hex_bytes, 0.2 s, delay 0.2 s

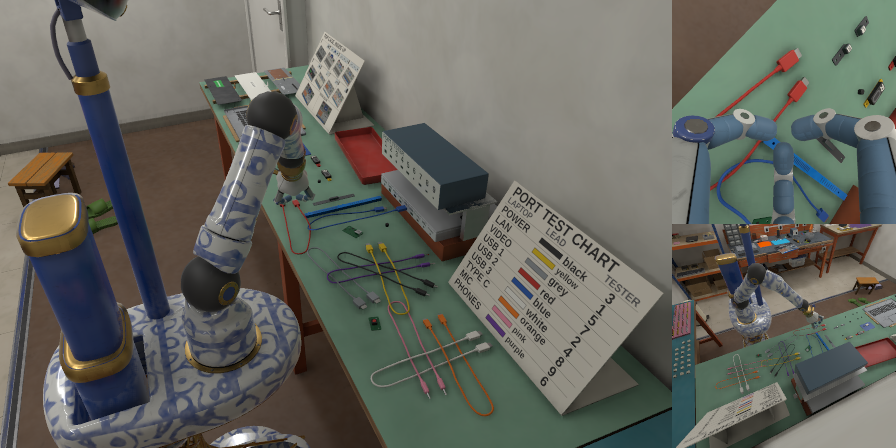R -150 848 1363, -7 84 54, 78 -29 55, 16, tips 0 -16 133, 14 8 132, -14 7 132. Base. Camera 1722, -2 57 82, 100 3 0

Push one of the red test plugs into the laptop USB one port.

7FF80280580B8067F3E3D800800800800800800800800800800800800
